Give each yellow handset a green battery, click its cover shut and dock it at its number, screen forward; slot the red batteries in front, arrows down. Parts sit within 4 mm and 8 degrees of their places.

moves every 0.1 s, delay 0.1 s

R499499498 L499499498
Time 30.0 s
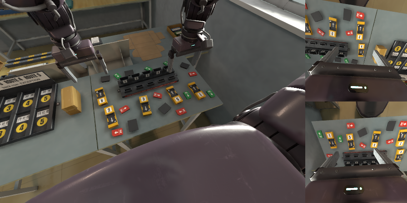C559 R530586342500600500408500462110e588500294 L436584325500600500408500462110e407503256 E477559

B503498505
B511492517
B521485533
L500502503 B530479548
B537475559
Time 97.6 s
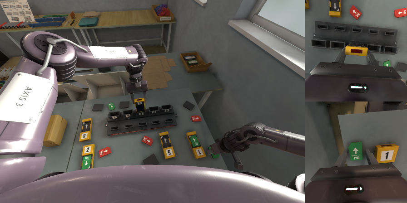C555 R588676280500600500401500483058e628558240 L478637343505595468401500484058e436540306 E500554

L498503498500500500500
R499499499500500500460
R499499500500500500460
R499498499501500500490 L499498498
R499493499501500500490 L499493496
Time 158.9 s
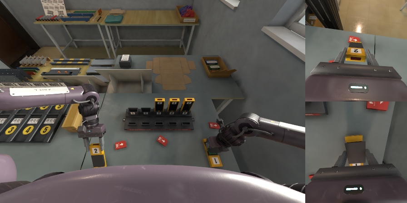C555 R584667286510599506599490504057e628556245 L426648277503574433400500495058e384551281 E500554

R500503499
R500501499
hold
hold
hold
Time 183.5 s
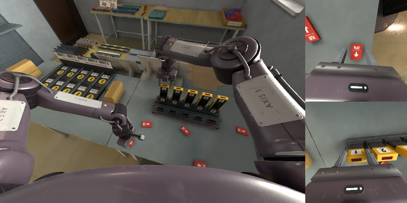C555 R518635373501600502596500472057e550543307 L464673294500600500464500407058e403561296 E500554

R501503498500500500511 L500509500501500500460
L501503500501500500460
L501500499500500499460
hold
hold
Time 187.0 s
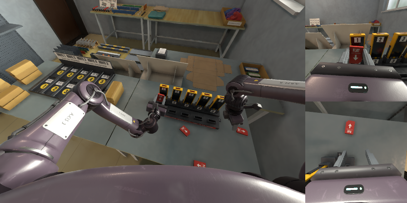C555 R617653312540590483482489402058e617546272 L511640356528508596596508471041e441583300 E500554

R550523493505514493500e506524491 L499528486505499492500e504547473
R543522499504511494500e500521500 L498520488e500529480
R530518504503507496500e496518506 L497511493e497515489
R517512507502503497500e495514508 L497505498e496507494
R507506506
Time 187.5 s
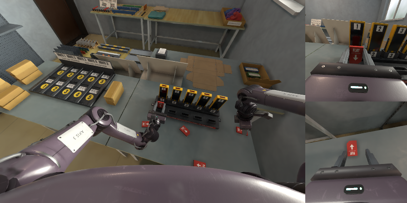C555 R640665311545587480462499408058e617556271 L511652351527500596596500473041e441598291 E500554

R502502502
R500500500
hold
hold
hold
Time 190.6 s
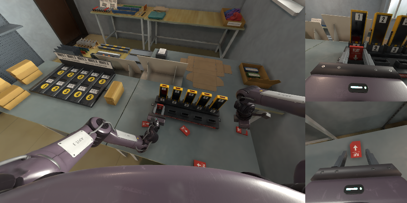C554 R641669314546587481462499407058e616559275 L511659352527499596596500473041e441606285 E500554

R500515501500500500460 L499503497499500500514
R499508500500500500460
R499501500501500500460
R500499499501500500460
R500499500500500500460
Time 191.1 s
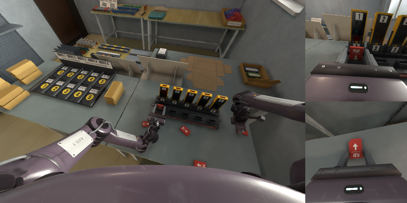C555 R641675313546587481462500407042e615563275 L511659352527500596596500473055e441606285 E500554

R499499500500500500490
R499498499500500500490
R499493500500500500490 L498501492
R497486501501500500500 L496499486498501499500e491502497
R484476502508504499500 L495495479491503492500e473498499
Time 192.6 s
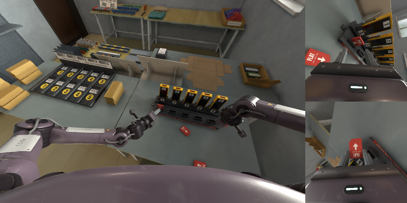C555 R603652323541581542420554474041e627556251 L502655334549554569555420524055e393591275 E500554

R469494508524510513500 L491504488472491487500e489491495
R472495508522509513500 L492504489474491489500
R476495506519507513500 L493503490477491492500
R478496505517506512500 L494503490479491494500
R479497505516506511500e495506517 L494503491479491494500
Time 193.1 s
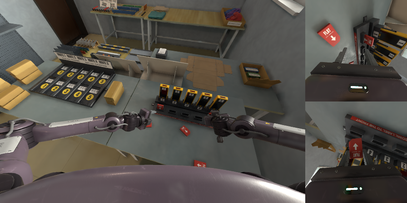C555 R588649328533568566407535511041e627558247 L498656328552571547529433568055e390587273 E500554

R479499506516505512500e492510527 L493504490478490494500
R479500507516504513500e490518528 L492504489476488495500
R479502505516504513500e486526528 L492504488474486496500
R483506503513504510500e485529524 L492504488472485497500
R488510502509503507500e487526516 L491505488473485498500
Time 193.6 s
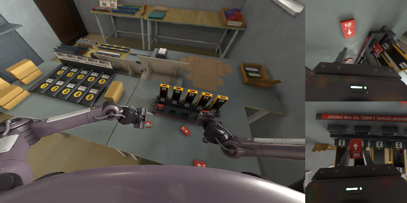C555 R576650331525554580404506526041e622569261 L495659322552582524505469595055e391587275 E500554

R493508501505501504500e493515507 L493505489478487499500
R498504499e497507501 L495505492484491500500
Re500503498 L497504495491495501500
L498503497496498500500
R499499499
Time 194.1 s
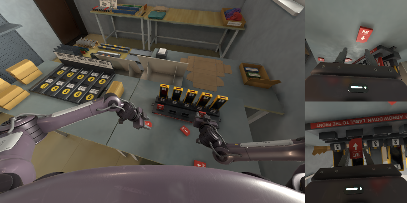C555 R574653331524551583404500528041e620573262 L492661318550587507487500599055e393588277 E500554

L499500499500500500500
hold
hold
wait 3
R499500498
hold
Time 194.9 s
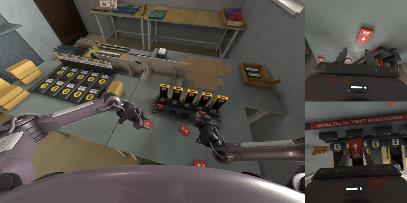C555 R574653331524551583404500528041e620573262 L492661318550586506487501599055e393588277 E500554

hold
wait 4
R500502499501500500500
R500505499
R500507499e498507498
R499508499e498509497
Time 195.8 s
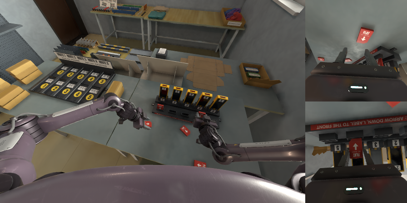C555 R575654331524550583404500528041e619574262 L492661318550586506487501599055e393588277 E500554

R499509498e498507499
R499509499e497508500
R499508499e498507498
R499505499e499505497
hold
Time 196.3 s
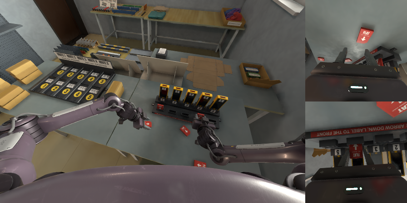C555 R574660331524550583404500528041e618579260 L492661318550586506487501599055e393588277 E500554

hold
hold
R500501499500500500514
hold
hold
hold
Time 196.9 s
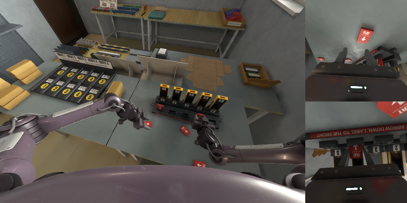C555 R575660332524550583404500528054e618579261 L492662318550586506487501599055e394588277 E500554

R499498498
R498495495
R498492491
R502486484
R507482477e510493482
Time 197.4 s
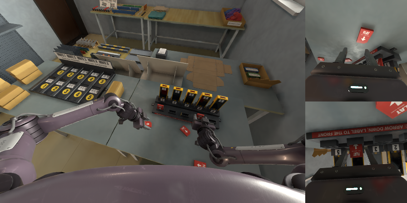C555 R574659330524550583404500528055e618579260 L492662318550586506487501599055e394588277 E500554

R513489474e511493477
R518498474e510493476
R516504480e507495482
R511507486e503498491
R506505493e500500498
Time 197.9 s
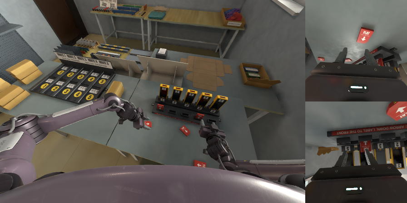C555 R582656317524550583404500527055e623575249 L492662319550586506487501599055e393588278 E500554

R502503497
hold
hold
hold
B501504496
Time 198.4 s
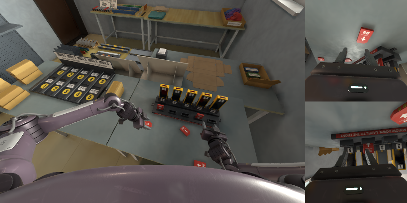C555 R583657316524550583404500528055e623575248 L492662318550586506487501599055e393588277 E500554

B502517484
B505532469
B507541460
B507540461
B504530470
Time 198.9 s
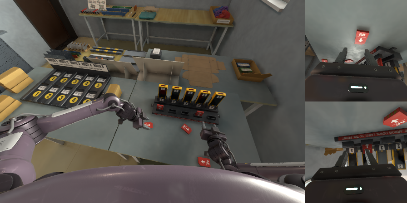C555 R583657316524550583404500528055e624576249 L491662319550586506487501599055e394588277 E500554

R504501499 B502514486
L508499498
hold
hold
hold
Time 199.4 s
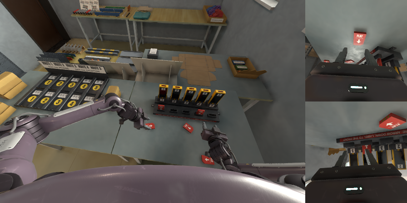C555 R583658316524550583404499528055e622575248 L491662318549587506487501599055e392588278 E500554

hold
hold
hold
hold
hold
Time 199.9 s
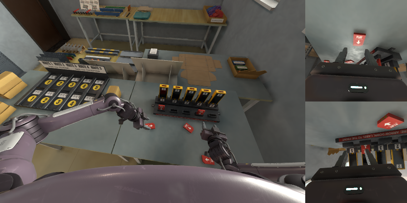C555 R583657316524550583404500528055e624575248 L492662318550586506487501599055e394588277 E500554

R499498499498498497503 L499505501500500500503
R497496499495496491500 L498510504501499500500
R494496501488491482500 L498511503
R492498501482485473500 L498508501
R491499501478481469500 L499504500
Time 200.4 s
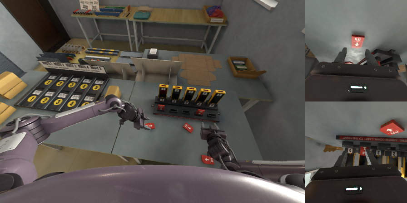C555 R581656317526557578405529511058e624573249 L491666320550586507486500599058e395590277 E500554

R491500500477480469500
R493500500479481474500
R493500499482483480500
R493500499484484482500
R493501499485485485500
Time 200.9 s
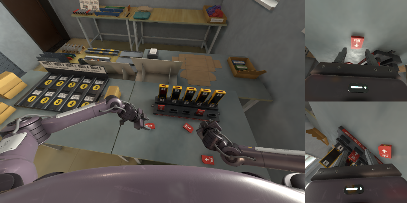C555 R578657318532570564432564464058e625568249 L492666320550586507486500599058e395590277 E500554

R494501498487487488500
R496501497488488489500
R496502497488488489500
R496503497488488489500
R496503498487487488500
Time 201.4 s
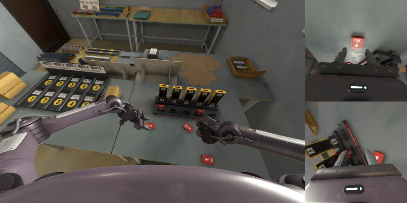C555 R575657318534576556456565438058e625571249 L491666320550587507486500599058e395590277 E500554

R496502498485485488500
R496502498484484488500
R497502498486486490500
R498502499491491493500
R496502499495494496500
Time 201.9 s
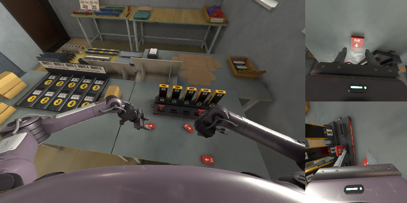C555 R574658318536582545489552415058e616588254 L492666320550586507486500599058e395590277 E500554

R492501499496494498500e495492522
R496500499496495498500e499473534
R502499500496497497500e499471532
R502500498495497497500e497479524
R499500498495496497500e495485520
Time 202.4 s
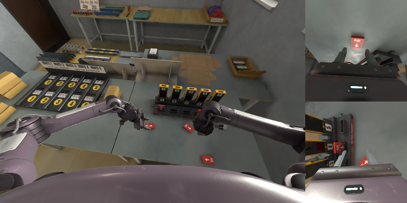C555 R573658318536583542499545411058e615578267 L492666320550586507486500599058e395590277 E500554

R499499498496495497500e495488515
R499499499496495497500e496489513
R498500499496496498500e495491512
R498500499496496498500e495491511
R498500499496496497500
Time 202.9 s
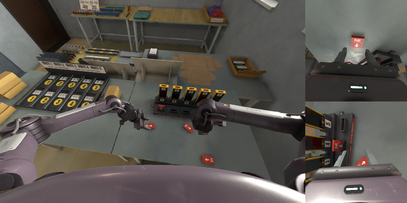C555 R572658318537585538509538408058e613572274 L492666320550587507486500599058e395590277 E500554

R498499499496496497500e494493512
R497500499493492496500e494489514
R494500500484481492500e487484521
R491502500475471489500e479476530
R489502500471466489500e473468534
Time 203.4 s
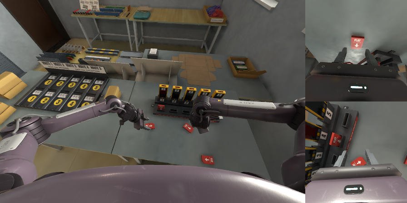C555 R570659318538588528539512409058e606564285 L491667320550587507486500599058e394590277 E500554

R490501500471465490500e468464533
R491501500471465492500e471474526
R491502499471465495500e472480521
R491502499471465498500e475487516
R491502500471465500500e475495514
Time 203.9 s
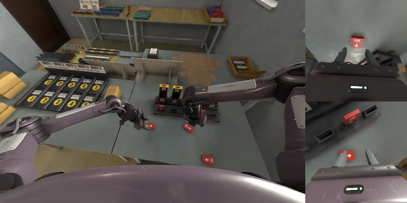C555 R565661318539592503585465461058e591551297 L492666320550586507486500599058e395590277 E500554

R491503499471465502500
R490503500471464504500
R490504499471464506500
R491504499472466508500
R492504500475469509500
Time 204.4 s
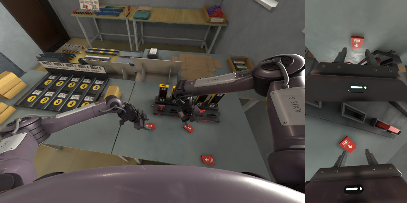C555 R560663319538590478587473541058e579552303 L492666320550586507486500599058e395590276 E500554

R493505500478473509500
R494506499483480508500
R496506499489486506500
R498504499495492504500
R499502499498497502500
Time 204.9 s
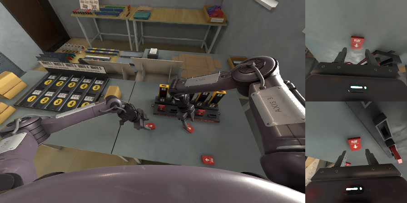C555 R557666319536587466569500572058e571555305 L492666320550586507486500599058e395589276 E500554

R501501498
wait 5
R501499499 L501499499
hold
hold
R500510500
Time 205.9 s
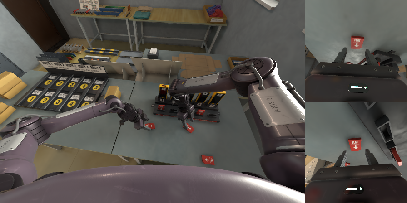C555 R557666319536587466569500573058e570555305 L492666320550586507486500599058e395590277 E500554

R500519500500500499500
R500520499
R500516499500500500460
R500509499500500501460
R500502499501500500460
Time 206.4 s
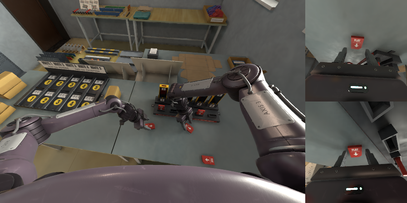C555 R557675319537586465569500573058e567561305 L492666320550586507486500599058e395590276 E500554

hold
hold
R500499499500500500460
R500498499500500500490
R500493498500500500490
